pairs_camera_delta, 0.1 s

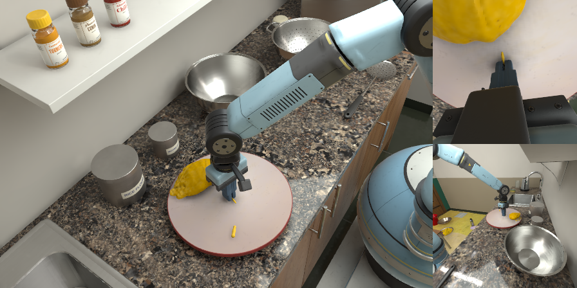R 33 129 1029, 8 69 72, 77 -50 39, 3. Camera 886, -7 -68 -73

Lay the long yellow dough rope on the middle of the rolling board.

position x=+0 y=+2 z=+1 rotation rx=+0.0 ry=-0.1 rz=+0.1 grip=+3
